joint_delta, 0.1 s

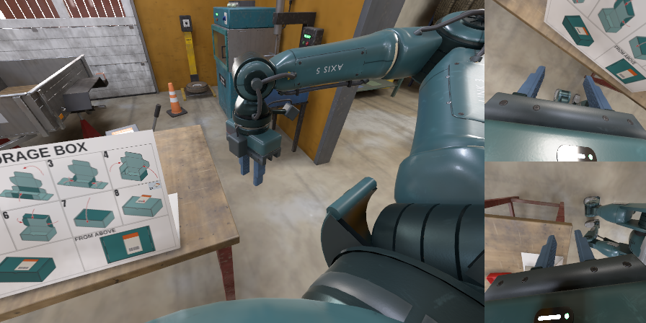R joints 135 62 -124 129 -70 84 -33, 335 -247 187, -2 -1 -100, -100 -4 2, 34. L joints 112 70 -103 142 77 -83 77, 370 242 172, 41 3 -91, 8 -100 1, 70. Torso joints 426. Base. Head -36 40. Camera 98 -49 483, 62 -45 -64, -59 -81 0

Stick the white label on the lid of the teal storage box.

R500501500500500500500500 L500499500500500500501500 B495481524
